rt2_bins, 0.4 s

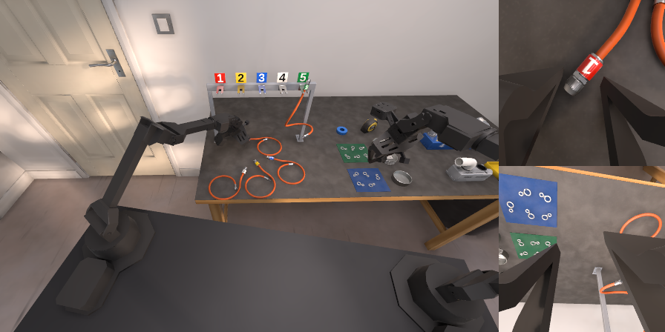R 371 -300 1036, 26 12 -96, -55 83 -4, 40. L 635 162 818, 45 -23 -86, -76 -61 -23, 34. Camera -130 13 1504, 65 11 -75, 16 -99 0

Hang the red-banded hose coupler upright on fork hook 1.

0 128 128 128 128 128 128 103 131 127 126 128 127 128 147
